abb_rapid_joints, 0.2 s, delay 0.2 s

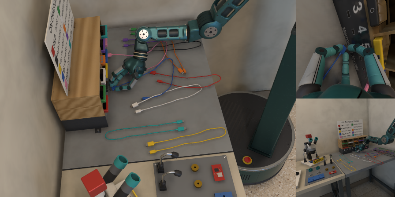R joints -34 28 66 42 -79 23, 507 424 21, 49 64 -60, 87 -29 41, 17, tips 0 -17 153, 14 8 153, -15 9 154. Torso joints 615. Base. Camera -121 1105 1058, 35 -51 -78, -86 -50 -6
MoveAbsJ [-34.4,28.0,65.9,41.9,-79.5,22.8], vmax, fine, tool0;
g_MoveTo 17.0;
Set_thumb [0.0,-17.1,152.8];
Set_index [13.9,8.0,152.6];
Set_middle [-15.0,8.6,153.6];
Set_torso [615.1];
Set_base [0.0,0.0,0.0];

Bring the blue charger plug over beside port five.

MoveAbsJ [-34.6,27.5,67.2,41.5,-80.1,24.2], vmax, fine, tool0;
g_MoveTo 0.6;
Set_thumb [0.0,-14.3,151.5];
Set_index [14.0,7.9,152.6];
Set_middle [-9.1,5.1,151.3];
